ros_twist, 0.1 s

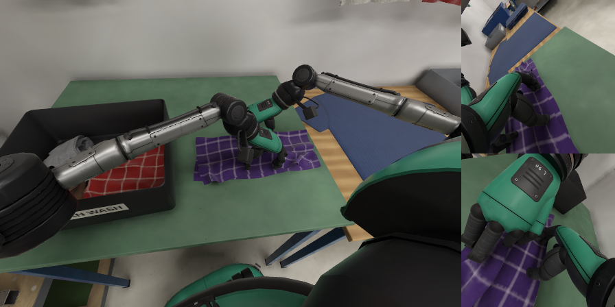R 441 -296 879, 0 1 -100, 32 95 1, 65, tips 15 7 124, 24 87 125, 6 87 125, -9 40 66, -21 40 60. L 342 -266 879, 1 0 -100, 29 96 0, 66, tips 15 -7 124, 23 -87 126, 6 -88 125, -10 -41 66, -21 -39 59. Base. Head -26 46. Camera 119 -35 1304, 54 -30 -78, -43 -90 5

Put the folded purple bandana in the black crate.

right_twist: {linear: {x: 0.000, y: 0.000, z: 0.000}, angular: {x: 0.00, y: 0.00, z: 0.00}}
right_gripper: {position: 0.066}
right_thumb: {thumb_x: 0.000, thumb_y: 0.000, thumb_z: 0.000}
right_index: {index_x: 0.000, index_y: 0.000, index_z: 0.000}
right_middle: {middle_x: 0.000, middle_y: 0.000, middle_z: 0.000}
right_ring: {ring_x: 0.000, ring_y: 0.000, ring_z: 0.000}
right_little: {little_x: 0.000, little_y: 0.000, little_z: 0.000}
left_twist: {linear: {x: 0.001, y: -0.001, z: -0.013}, angular: {x: 0.00, y: 0.00, z: 0.00}}
left_gripper: {position: 0.066}
left_thumb: {thumb_x: 0.000, thumb_y: 0.000, thumb_z: 0.000}
left_index: {index_x: 0.000, index_y: 0.000, index_z: 0.000}
left_middle: {middle_x: 0.000, middle_y: 0.000, middle_z: 0.000}
left_ring: {ring_x: 0.000, ring_y: 0.000, ring_z: 0.000}
left_little: {little_x: 0.000, little_y: 0.000, little_z: 0.000}
cmd_vel: {linear: {x: 0.000, y: 0.000}, angular: {z: 0.00}}
head: {pan: 0.00, tilt: 0.00}
